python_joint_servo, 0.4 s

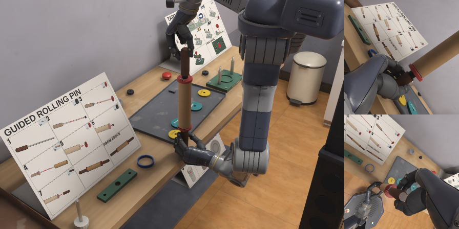R joints -87 89 75 84 -88 -92 1, 390 100 380, -41 -1 -91, 91 2 -41, 25, tips 15 27 124, 24 67 125, 6 68 125, -10 43 56, -22 42 51. L joints -61 -4 3 38 67 87 59, 387 100 65, 88 -45 14, -44 -89 -11, 20, tips 15 -29 124, 21 -64 126, 4 -62 125, -12 -61 121, -28 -59 109. Torso joints 746. Base. Camera -273 969 904, 52 -64 -57, -77 -64 0
right.servo_j([-1.511, 1.560, 1.307, 1.472, -1.539, -1.603, 0.019])
right.gripper.move(0.025)
right.move_thumb(0.015, 0.027, 0.124)
right.move_index(0.024, 0.067, 0.125)
right.move_middle(0.006, 0.068, 0.125)
right.move_ring(-0.010, 0.043, 0.056)
right.move_little(-0.022, 0.042, 0.051)
left.servo_j([-1.070, -0.077, 0.056, 0.668, 1.161, 1.512, 1.021])
left.gripper.move(0.020)
left.move_thumb(0.015, -0.029, 0.124)
left.move_index(0.021, -0.064, 0.126)
left.move_middle(0.004, -0.062, 0.125)
left.move_ring(-0.012, -0.061, 0.121)
left.move_little(-0.028, -0.059, 0.109)
torso.move(0.746)
base.move(0.000, 0.000, 0.000)

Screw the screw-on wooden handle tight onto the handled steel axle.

right.servo_j([-1.481, 1.585, 1.344, 1.455, -1.454, -1.601, -0.481])
right.gripper.move(0.032)
right.move_thumb(0.014, 0.023, 0.124)
right.move_index(0.024, 0.071, 0.125)
right.move_middle(0.006, 0.072, 0.125)
right.move_ring(-0.010, 0.042, 0.056)
right.move_little(-0.021, 0.041, 0.051)
left.servo_j([-1.068, -0.062, 0.059, 0.627, 1.160, 1.512, 1.039])
left.gripper.move(0.005)
left.move_thumb(0.011, -0.058, 0.112)
left.move_index(0.020, -0.046, 0.120)
left.move_middle(0.004, -0.056, 0.122)
left.move_ring(-0.012, -0.056, 0.120)
left.move_little(-0.027, -0.056, 0.108)
torso.move(0.749)
